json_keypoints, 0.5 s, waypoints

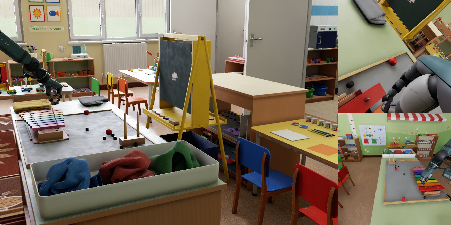R 113 540 112, 0 0 -100, 9 100 0, 3, tips 15 33 124, 16 57 125, 7 45 63. Base. Camera 1766 -511 534, -62 74 -25, 76 64 0
{"arm": {"points": [112.5, 540.3, 232.2, 112.0, 528.6, 112.2, 114.1, 551.7, 112.2], "thumb": [15.1, 32.9, 124.0], "index": [15.9, 57.4, 125.5], "middle": [6.9, 44.7, 62.6]}, "base": [0.0, 0.0, 0.000]}

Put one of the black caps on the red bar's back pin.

{"arm": {"points": [91.0, 536.9, 223.7, 90.1, 526.8, 103.8, 91.1, 546.8, 103.7], "thumb": [16.0, 42.5, 121.7], "index": [17.4, 48.6, 122.9], "middle": [6.9, 44.7, 62.5]}}
